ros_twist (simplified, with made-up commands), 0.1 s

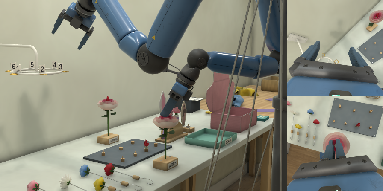R 335 -30 980, 47 18 -87, 35 -94 0, 11. L 648 118 1246, 68 -14 -72, -67 -52 -53, 94. Base. Camera -385 1310 1296, 51 -84 -16, -86 -52 0

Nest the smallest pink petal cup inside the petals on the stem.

right_twist: {linear: {x: 0.000, y: 0.000, z: -0.008}, angular: {x: 0.00, y: 0.00, z: 0.00}}
right_gripper: {position: 0.013}
left_twist: {linear: {x: 0.000, y: 0.000, z: 0.000}, angular: {x: 0.00, y: 0.00, z: 0.00}}
left_gripper: {position: 0.094}
cmd_vel: {linear: {x: 0.000, y: 0.000}, angular: {z: 0.00}}
